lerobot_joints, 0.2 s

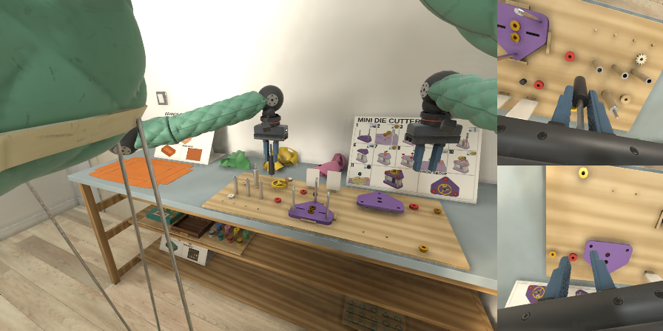R joints 14 52 -16 97 54 -96 -3, 687 -567 191, 0 0 -100, -31 95 0, 30. L joints 39 11 -59 93 40 -104 59, 688 -111 171, -1 0 -100, 4 100 0, 21. Torso joints 945. Base. Camera -77 -389 458, 84 41 -36, 42 -91 -5
{"right_j1.pos": 14.4, "right_j2.pos": 52.3, "right_j3.pos": -15.5, "right_j4.pos": 97.1, "right_j5.pos": 53.9, "right_j6.pos": -95.9, "right_j7.pos": -2.8, "right_grip.pos": 27, "left_j1.pos": 39.4, "left_j2.pos": 10.9, "left_j3.pos": -59.1, "left_j4.pos": 93.4, "left_j5.pos": 39.8, "left_j6.pos": -104.0, "left_j7.pos": 59.3, "left_grip.pos": 19, "t1.pos": 944.6, "forward.pos": 0.0, "left.pos": 0.0, "turn_left.pos": 0.0}

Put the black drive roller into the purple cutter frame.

{"right_j1.pos": 14.4, "right_j2.pos": 52.3, "right_j3.pos": -15.6, "right_j4.pos": 97.1, "right_j5.pos": 53.8, "right_j6.pos": -95.9, "right_j7.pos": -2.8, "right_grip.pos": 27, "left_j1.pos": 38.6, "left_j2.pos": 7.1, "left_j3.pos": -61.2, "left_j4.pos": 91.4, "left_j5.pos": 37.6, "left_j6.pos": -103.2, "left_j7.pos": 61.5, "left_grip.pos": 0, "t1.pos": 945.0, "forward.pos": 0.0, "left.pos": 0.1, "turn_left.pos": 0.0}
